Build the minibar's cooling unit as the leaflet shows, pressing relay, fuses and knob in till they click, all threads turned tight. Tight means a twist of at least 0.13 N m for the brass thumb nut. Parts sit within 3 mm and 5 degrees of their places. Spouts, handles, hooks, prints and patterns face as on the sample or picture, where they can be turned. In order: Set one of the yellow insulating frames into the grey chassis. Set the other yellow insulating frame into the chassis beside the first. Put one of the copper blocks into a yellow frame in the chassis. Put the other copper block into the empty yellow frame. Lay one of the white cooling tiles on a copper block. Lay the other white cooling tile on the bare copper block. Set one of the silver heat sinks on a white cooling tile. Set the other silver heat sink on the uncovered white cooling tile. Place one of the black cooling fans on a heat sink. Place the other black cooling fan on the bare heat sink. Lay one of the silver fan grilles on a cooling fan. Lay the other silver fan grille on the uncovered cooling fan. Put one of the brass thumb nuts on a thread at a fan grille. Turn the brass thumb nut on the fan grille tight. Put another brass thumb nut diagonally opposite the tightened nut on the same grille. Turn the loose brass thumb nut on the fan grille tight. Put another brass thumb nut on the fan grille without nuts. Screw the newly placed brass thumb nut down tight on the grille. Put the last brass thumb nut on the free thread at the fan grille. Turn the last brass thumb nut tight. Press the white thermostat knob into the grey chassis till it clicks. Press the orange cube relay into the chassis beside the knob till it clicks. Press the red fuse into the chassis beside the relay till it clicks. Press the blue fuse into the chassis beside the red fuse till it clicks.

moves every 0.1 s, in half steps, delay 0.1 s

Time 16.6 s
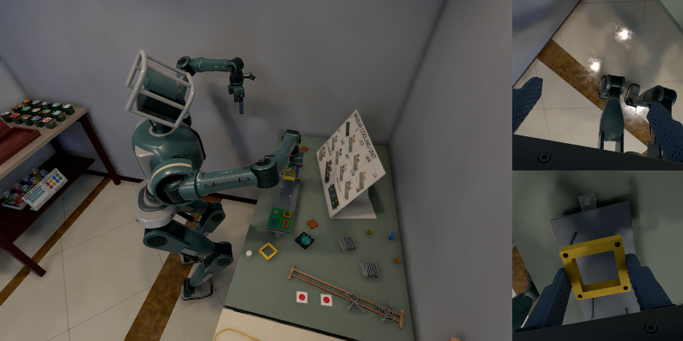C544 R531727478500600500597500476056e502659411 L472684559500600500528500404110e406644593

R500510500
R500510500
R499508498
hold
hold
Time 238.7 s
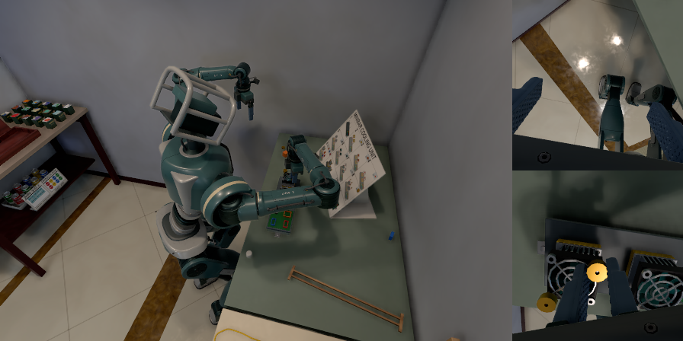C544 R536728471500600500510500400019e551669398 L480684543500600500552500414110e408645559

R500500500500490500500
hold
hold
hold
hold
R500500500500544500500
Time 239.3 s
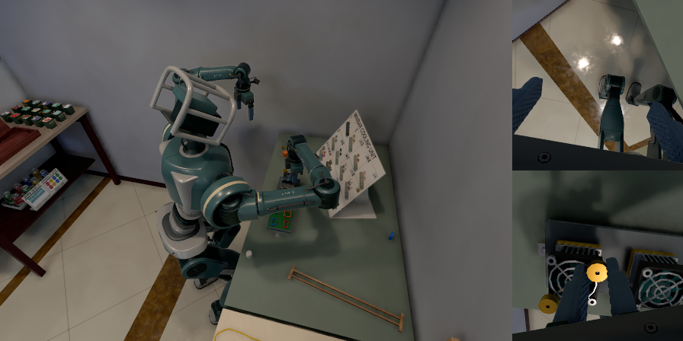C544 R536728471500600500510500401019e551669398 L480684543500600500552500414110e408646559

R500500500500582500500
R500500500500566500500
R500500500500528500500
hold
hold
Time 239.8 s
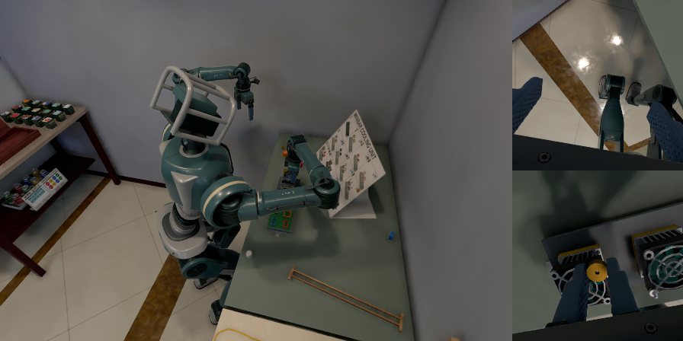C544 R536728471500600500471500404020e551669398 L480684543500600500552500414110e408646560

R500500500500502500511
hold
hold
hold
R500498500
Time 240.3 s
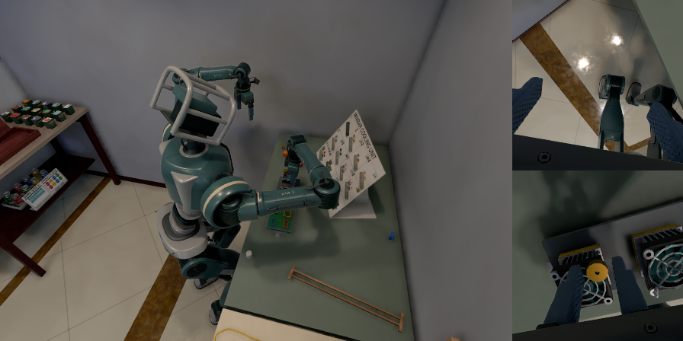C544 R536728471500600500470500405031e551669398 L480684543500600500552500414110e408646559

R502484499
R502466495
R500444471
R497430444
R497428424
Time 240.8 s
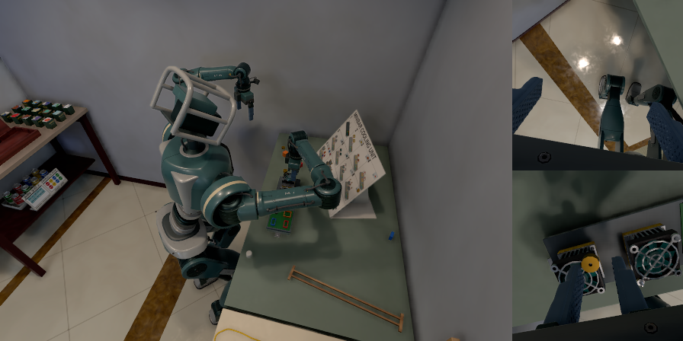C544 R536719467500600500470500405031e551666395 L480685543500600500552500414110e408646559

R497434415
R497438411498500501500e487472413
R497440406
R497440406
R496442404
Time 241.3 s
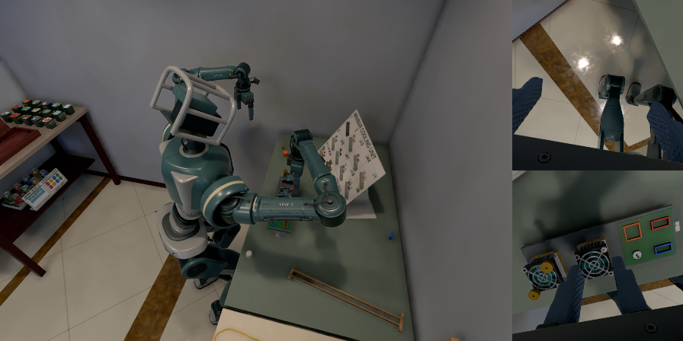C544 R535702444500600501470501405031e548659373 L480684543500600500552500414110e408646560

R498442403
R499444405
R497448406
R497454411
R498470428
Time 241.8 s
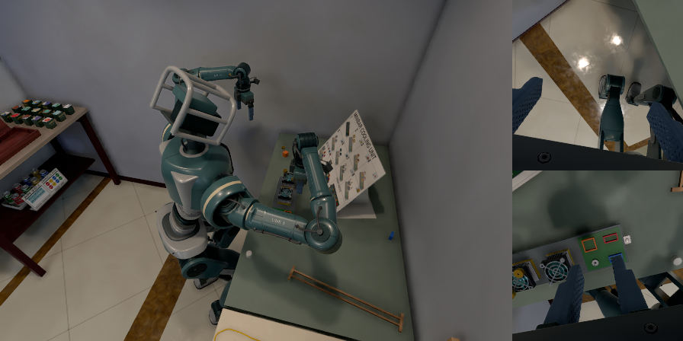C544 R534688419501600501471501404031e539658350 L480684543500600500552500414110e408646560

R499488452
R500498478
hold
R500500500
hold
hold
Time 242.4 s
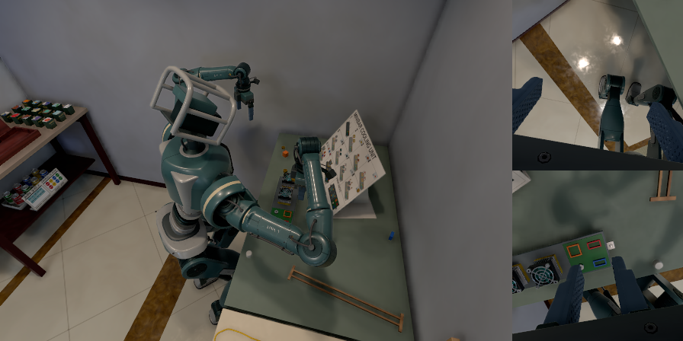C544 R534685410500600500471500404031e534661341 L480684543500600500552500414110e408646560

B499500494
B498499484
B496499472
B494499461
B492499451
B491498441
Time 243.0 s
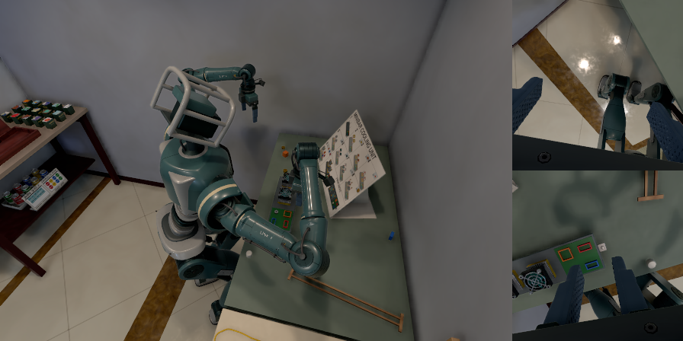C544 R531685402500600500464500407031e526661333 L487684538500600500545500411110e417645560

B490498434
B489498428
B488498424
B488498421
B488498419
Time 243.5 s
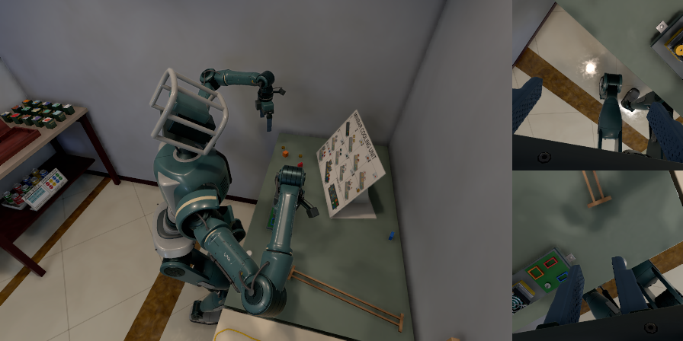C544 R516685375500600500442500419031e494661310 L507684519500600500522500402110e444645557

B488498420
B488498423
B489498428
B490498434
B491498441
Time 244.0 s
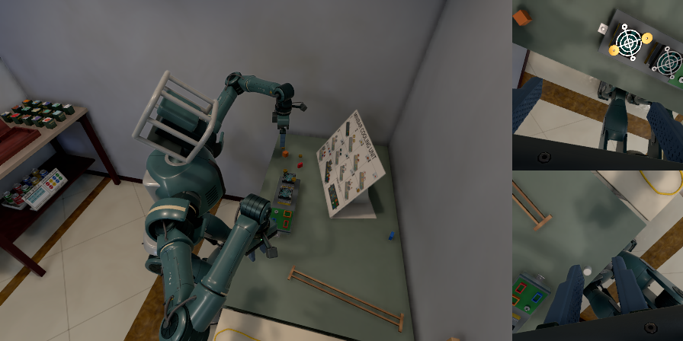C544 R491685350500600500421500439031e452661295 L523684491500600500493500400110e474645545

B492498449
B494499459
B495499470
B497499482
hold
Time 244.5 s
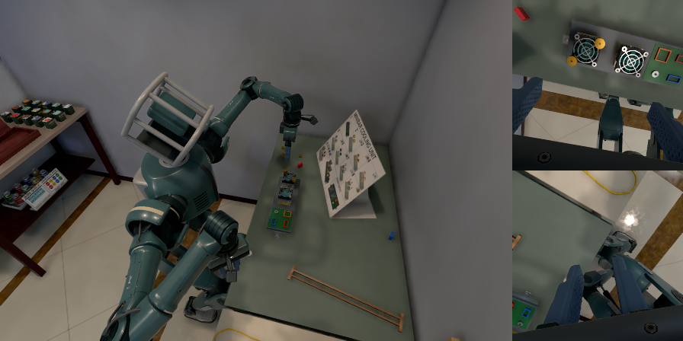C544 R473685339500600500412500453031e424661291 L529684471500600500476500403110e490645534

hold
hold
hold
hold
hold
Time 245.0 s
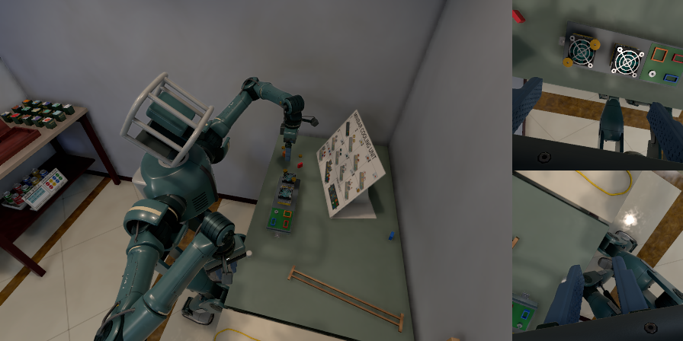C544 R472685338500600500411500454031e423661291 L529684470500600500475500403110e491646533

L501502502500500500460
L501508515500496500460
L500518533500488500460
L500534560500480500460
L501546584500474500460
L502552597500470500460
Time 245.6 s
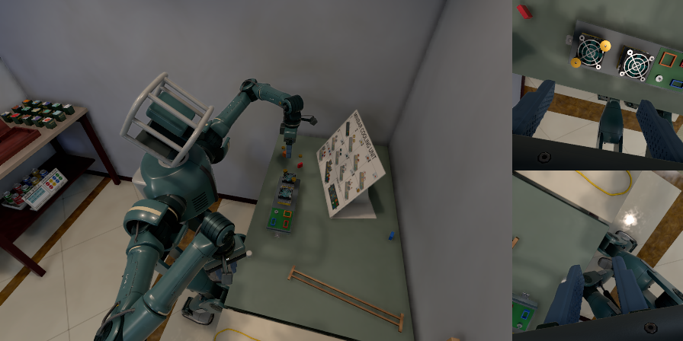C544 R472685338500600500411500454031e423661291 L529688477500600500482500402081e488650537

L501554599500468500464
L500554598500468500500
L502554597500468500500
L503554598502468499500
L501554599502468499500
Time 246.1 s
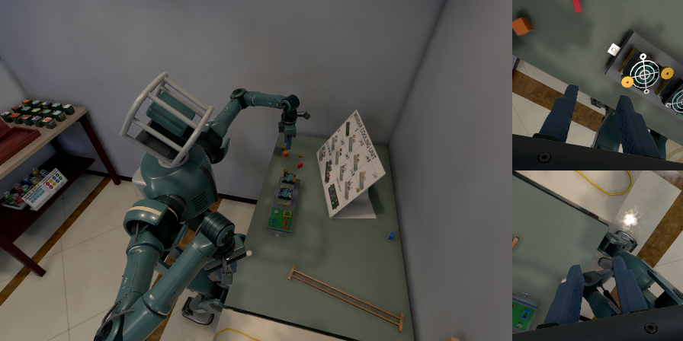C544 R472685338500600500411500454031e423661291 L530703503500600499511499401037e474668549

L501554599502468499500
L502554597500468500500e458542509
L502554597501468502500e461538507
L502556597502468499500e467528505
L502558597502468499500
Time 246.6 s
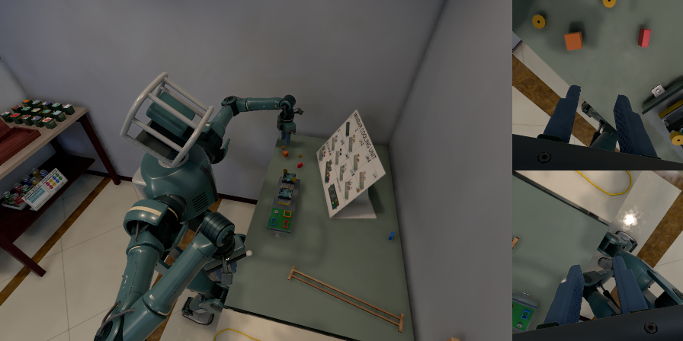C544 R472685338500600500411500454031e423661291 L530717529500600499540499408036e461680553

L502562592502470499500
L503568585500474500500
L503572574500476500500
L499560549502484499500
L501544524502492499500e497508499
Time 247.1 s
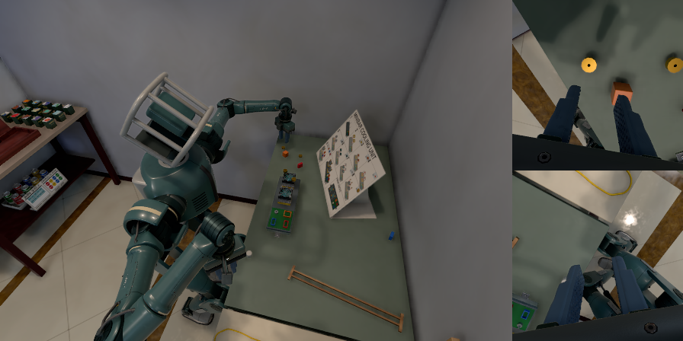C544 R472685338500600500411500454031e423661291 L530735552499600499562500422036e456683554

L502522508
hold
L500500500
hold
L500502500
L502510499
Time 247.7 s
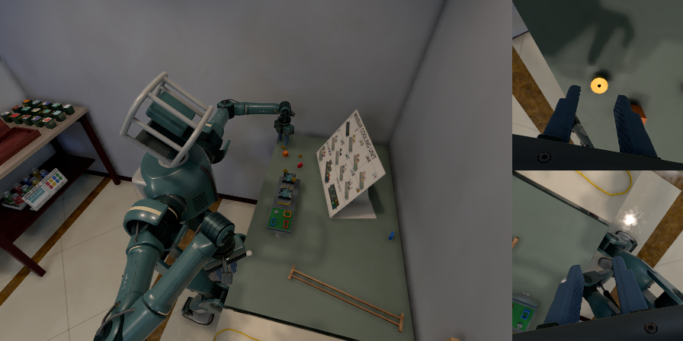C544 R472685338500600500411500454031e423660291 L530741556500600500565500424036e456684554

L501522497
L504534498500498500500e507486501
L502542499e507482501
L502534499e509488500
L499522498e504494500
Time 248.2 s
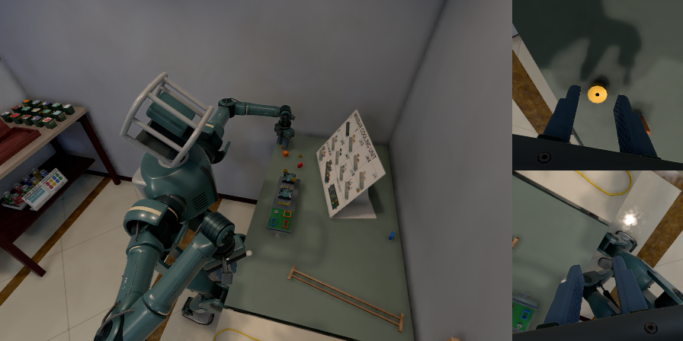C544 R472685338500600500411500454031e423661291 L531747556500600500566500425036e457682554

Le503492501
L500502500
hold
L500500500500500500464
L500500500
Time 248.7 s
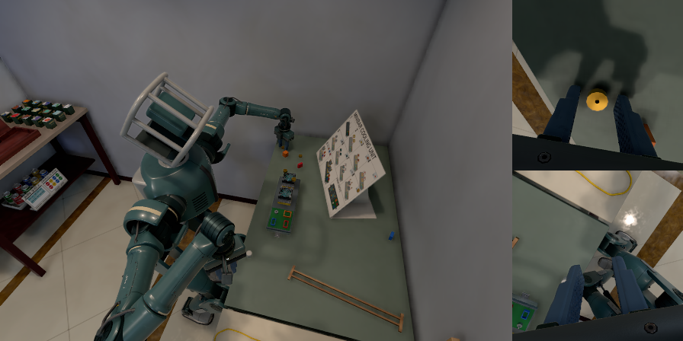C544 R472685338500600500411500454031e423661291 L531750555500600500566500425036e457680554

hold
hold
hold
hold
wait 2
L500484500
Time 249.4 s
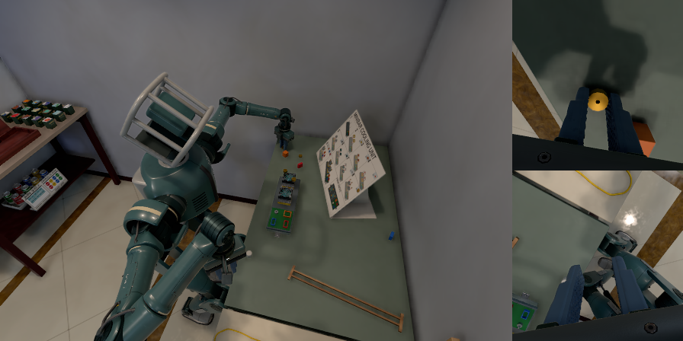C544 R472685338500600500411500454031e423661291 L531750555500600500566500425019e458680554

L501464497
L498440483500496500500
L495422467500490500500
L493422444500480500500e496506500
L491436422500474500500e502506499
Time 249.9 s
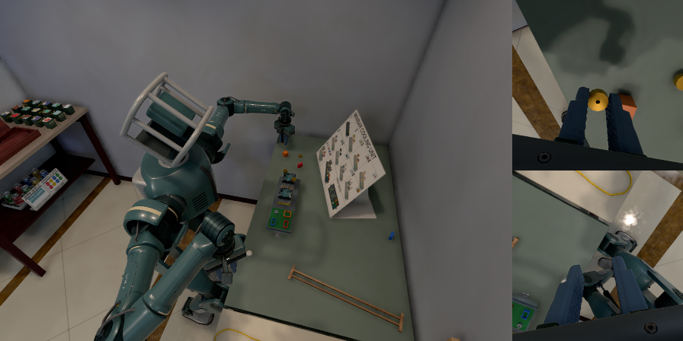C544 R472685338500600500411500454031e423661291 L530736551500600500569500428019e456681554

L491454407500470500500e506500499
L490466401498468501500e517492498
L490476396498468501500e525486497
L489482394498468501500e529486495
L488486392498466501500
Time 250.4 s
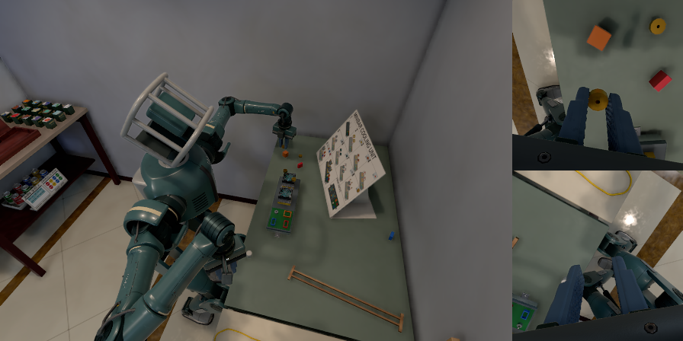C544 R472685338500600500411500454031e423661291 L528726525500600501587500450019e458680554

L489486394498466501500
L488488392498466501500
L488488392497464499500
L489488394499464498500
L489488394498466501500
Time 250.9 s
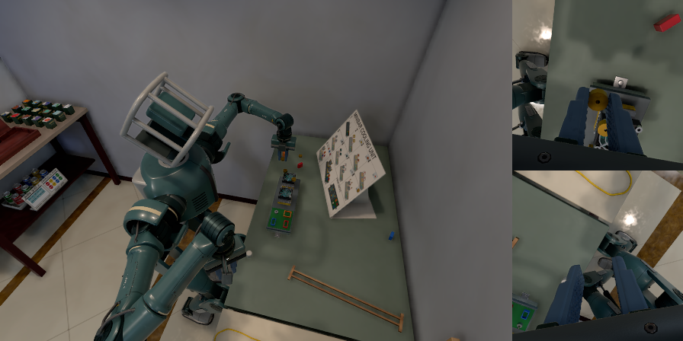C544 R472685338500600500411500454031e423660291 L525722497500600500598500479019e470673551

L489488394498466501500e572454461
L489490394498466501500
L490492396499466498500
L489498403498468501500
L492504428498476501500
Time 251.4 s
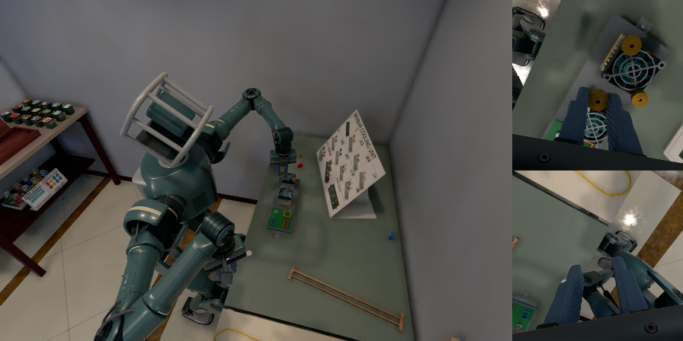C544 R472685338500600500411500454031e423661291 L522720469500600501600500509019e490662539

L496510455498486501500
L499508480499492498500
hold
L500500500
hold
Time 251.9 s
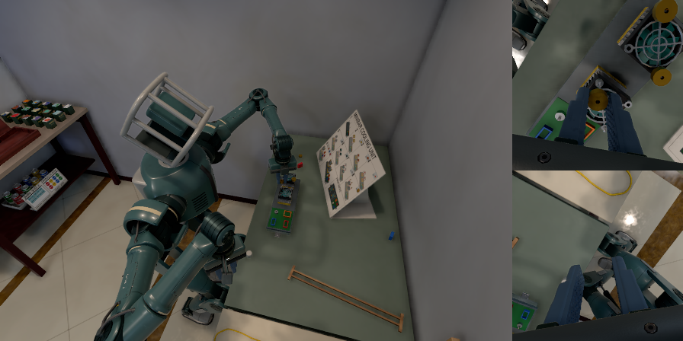C544 R472685338500600500411500454031e423661291 L521721461500600500598500519019e498659532

hold
L500502500
L500504500
L501508502
L501510502
L501510502
L501510502
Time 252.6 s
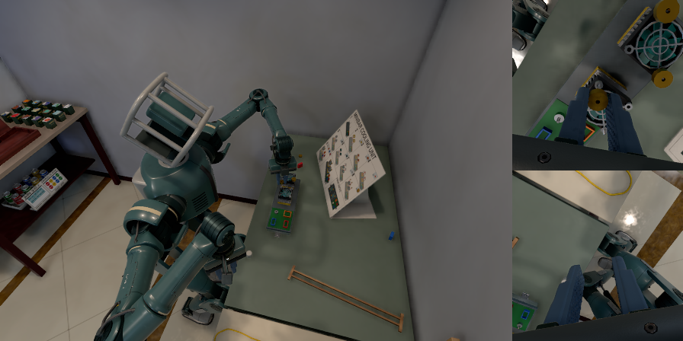C544 R472685338500600500411500454031e423661291 L521723461500600500598500519019e498659532

L501512502
L501512502
L500510500
L500510500
L500510500
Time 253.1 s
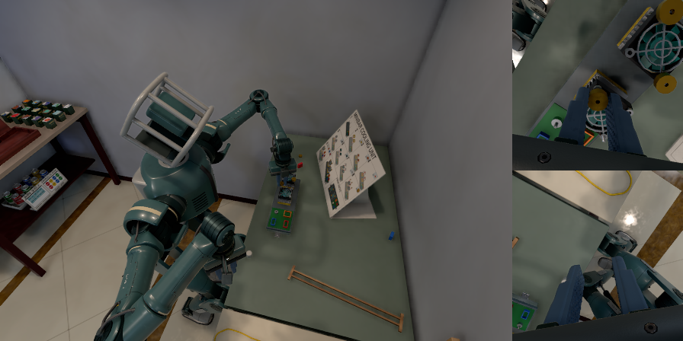C544 R472685338500600500411500454031e423661291 L521726461500600500598500519019e498660532

L500510500
L500510500
L500510500
L500510500e501494497
L500500500e500500500
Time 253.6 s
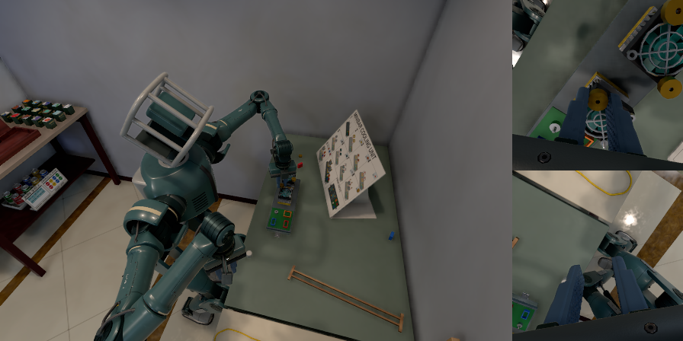C544 R472685338500600500411500454031e423661291 L521728461500600500598500519019e499661532

hold
hold
hold
hold
hold
L500500500500546500500
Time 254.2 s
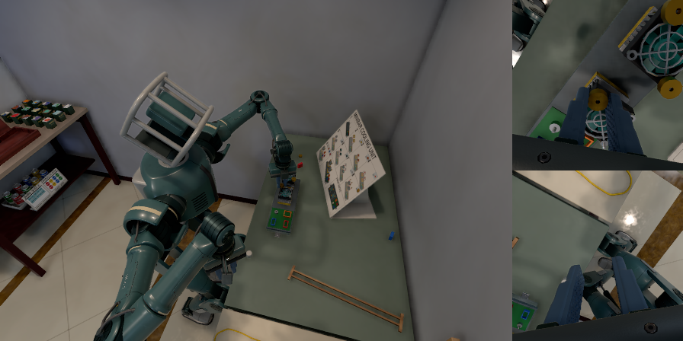C544 R472685338500600500411500454031e423660291 L521728461500600500598500519019e499661532

L500500500500592500500
L500500500500610500500
L500500500500612500500e500502500
L500500500500612500500
L502500499500612500500
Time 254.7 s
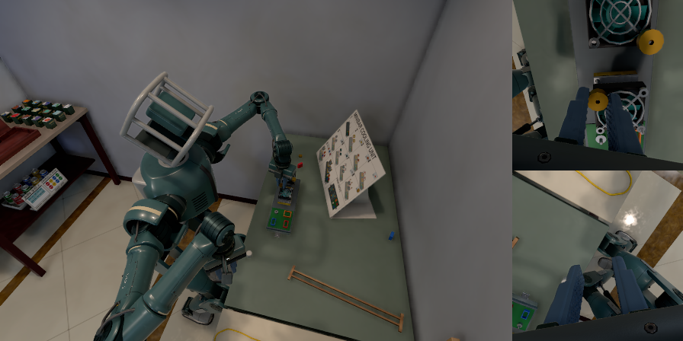C544 R472685338500600500411500454031e423660291 L521728461500600500580500440019e499662532

L502500499500612500500e500498500
L502500499500612500500
L502500499500612500500
L502500499500614500500
L502500499500612500500e501496497
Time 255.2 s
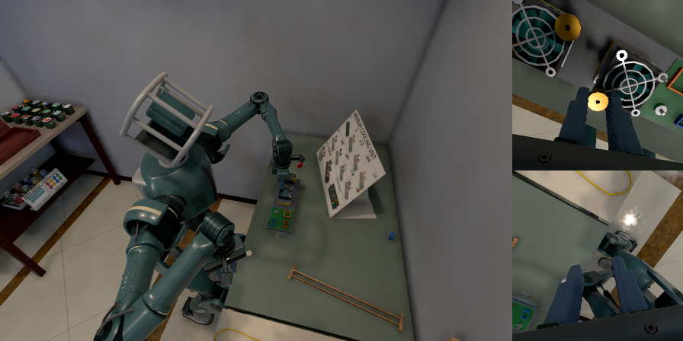C544 R472685338500600500411500454031e423660291 L521728462500600500491500400019e499663532

L502500499500612500500
L502500499499614498500
L502500499499598498510
L501500497500522500509
L499500498500438500500e501492497
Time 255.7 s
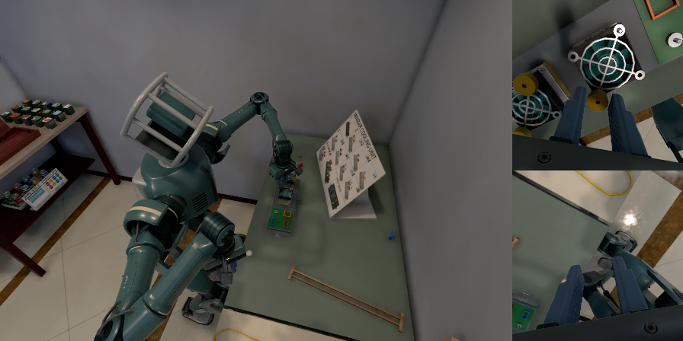C544 R472685338500600500411500454031e423661291 L521728461500600500416500446028e498664532

L500500500500394500500
L500500500500384500500
L500502500500384500500
L500500500500386500500e500496500
L500500500500386500500
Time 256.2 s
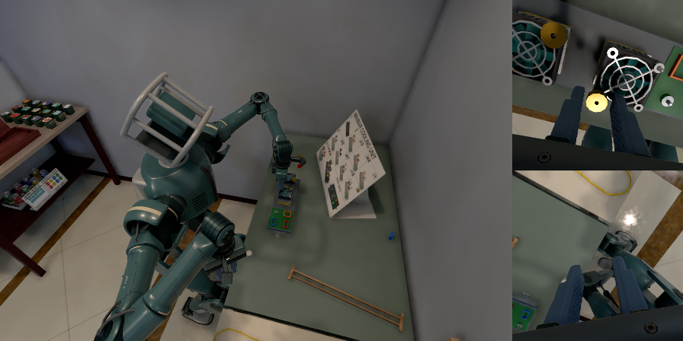C544 R472685338500600500411500454031e423661291 L521729461500600500494500400028e499663532

L500500500500386500500
L500500500500384500500e500496500
L500500500498386501500
L500500500498386501500
L501500502500386500500e498494501
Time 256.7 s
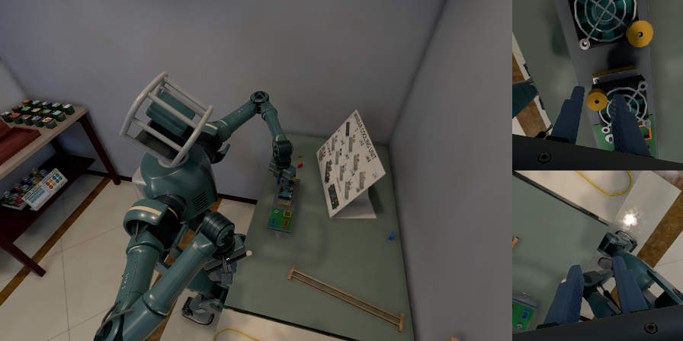C544 R472685338500600500411500454031e423660291 L521728461500600500583500444028e499662532

L500500500500384500500
L499500498500386500500
L500500500500386500500
L501500502500386500500e498492501
L500500500500386500500
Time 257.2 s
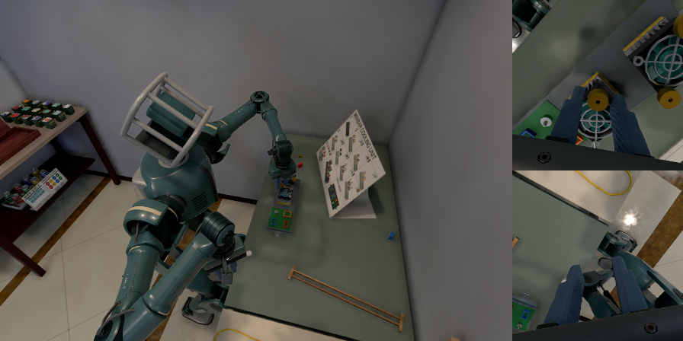C544 R472685338500600500411500454031e423661291 L521728461500600500590500544028e499662532

L500500500500386500500
L500500500500384500500
L500500500500386500500e500496500
L500500500500386500500
L500500500500386500500
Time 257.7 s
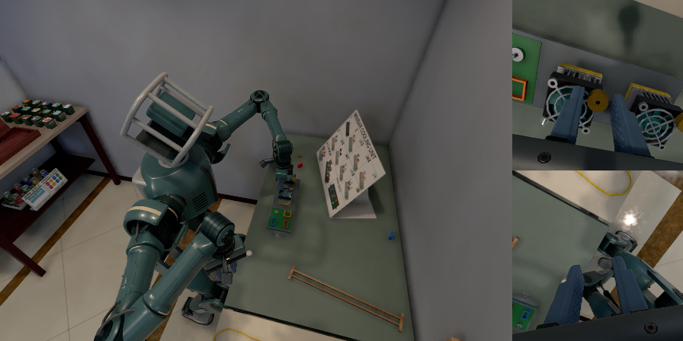C544 R472685338500600500411500454031e423661291 L521728461500600500507500600028e499661532

L500500500498386501500e499498498
L500500500500386500500
L500500500500386500500
L500500500500386500500e499492498
L500500500500384500500
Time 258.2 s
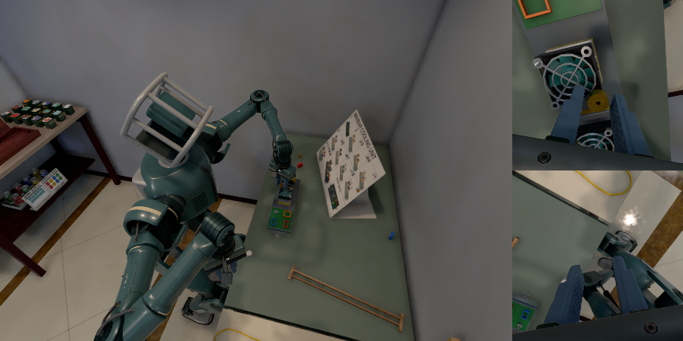C544 R472685338500600500411500454031e423661291 L521728461500600500418500557028e499660532

L500498500500392500500
L500500500500432500500
hold
hold
hold
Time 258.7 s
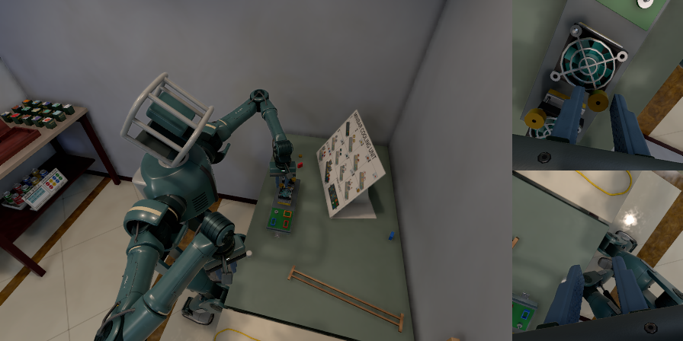C544 R472685338500600500411500454031e423661291 L521728461500600500400500498028e498660531

L500500500500546500472
L500500500500592500500e500500500
L500500500500612500500
L500500500500614500500
L502500499500614500500e502504499
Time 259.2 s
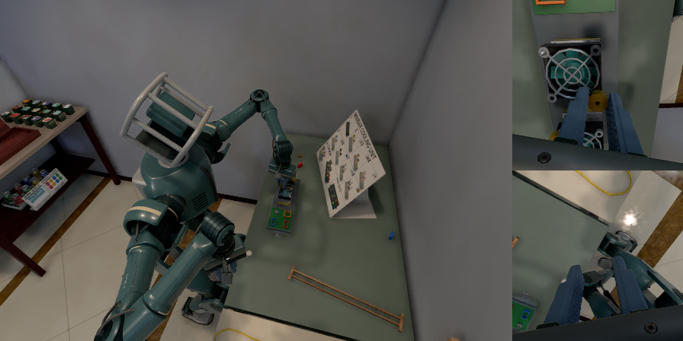C544 R472685338500600500411500454031e423661291 L521728461500600500418500557020e499660532

L502500499500614500500
L502500499500614500500e500498500
L502500499500614500500
L502500499500616500500
L502500499500616500500
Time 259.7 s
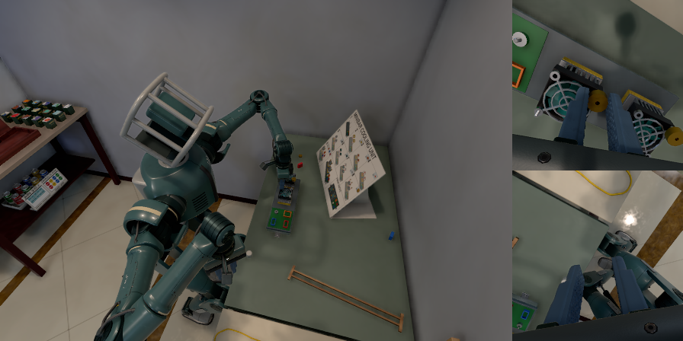C544 R472685338500600500411500454031e423661291 L521729462500600500508500600020e499661532

L502500499499614498500e498496501
L502500499499614498500
L502500499500614500500
L501500497500614500500
L501500497499614498500
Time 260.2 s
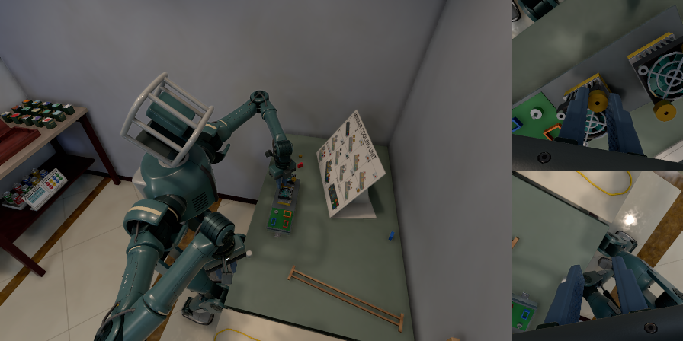C544 R472685338500600500411500454031e423661291 L521729462500600500590500543020e499661532

L501500497499614498500e500500500
L501500497500614500500
L501500497500614500500
L501500497499616498500e500502500
L501500497500614500500
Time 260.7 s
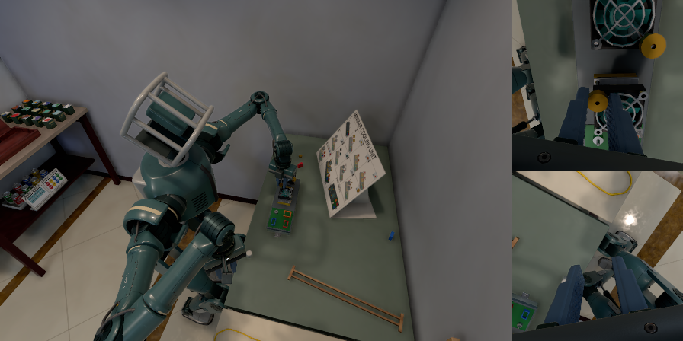C544 R472685339500600500411500454031e423660291 L521729462500600500583500444020e499662532

L499500498500614500500
L499500498498614501500e498500501
L499500498500616500500
L499500498500614500500
L499500498500614500500
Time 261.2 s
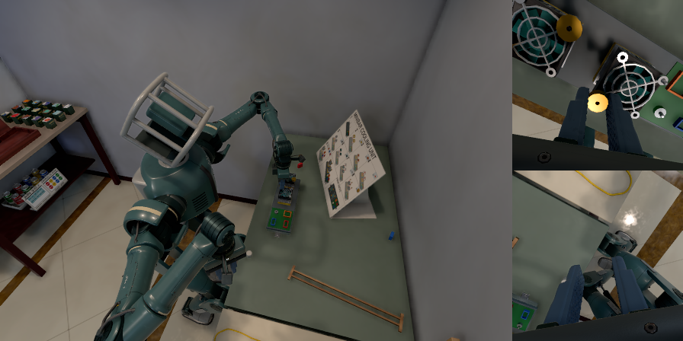C544 R472685338500600500411500454031e423661291 L521729462500600500493500400020e499662532

L499500498500614500500e500498500
L500500500500616500500
L500500500500600500510
L500500500500522500508
L500500500500438500500
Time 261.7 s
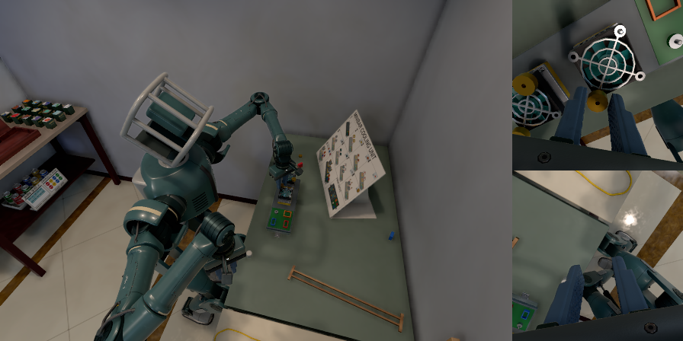C544 R472685338500600500411500454031e423661291 L521729461500600500416500446028e499663532

L500500500500394500500e500494500
L500500500500386500500
L500500500498386501500
L500500500498386501500e498498501
L500500500500386500500
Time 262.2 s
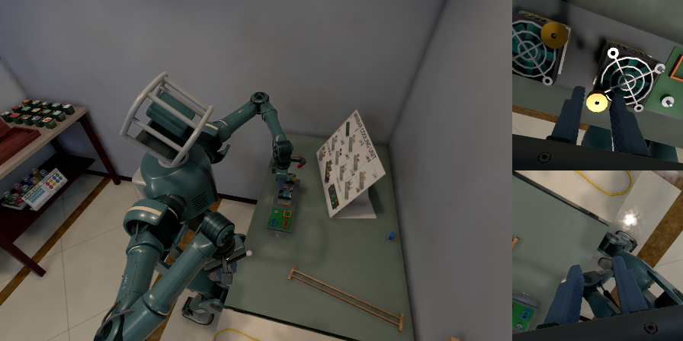C544 R472685338500600500411500454031e423660291 L521729461500600500495500400028e499663532

L500500500500386500500
L500500500500384500500e500498500
L500500500500384500500
L500500500500386500500e499490498
L500500500500386500500
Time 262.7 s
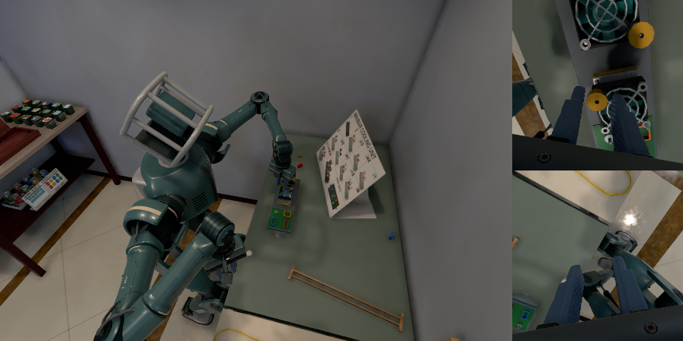C544 R472685338500600500411500454031e423660291 L521729461500600500584500445028e499662532

L500498500500386500500
L500500500500386500500
L500500500500386500500
L500500500500384500500e500496500
L500500500500384500500
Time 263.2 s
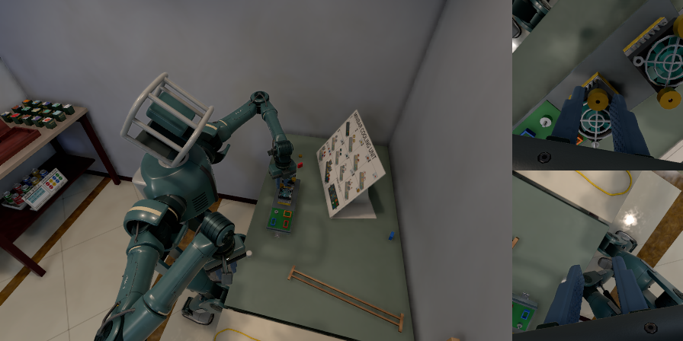C544 R472685338500600500411500454031e423661291 L521728461500600500590500545028e499662532

L500500500500386500500
L500500500500386500500e498492501
L500500500500386500500
L500500500500386500500
L500500500500386500500
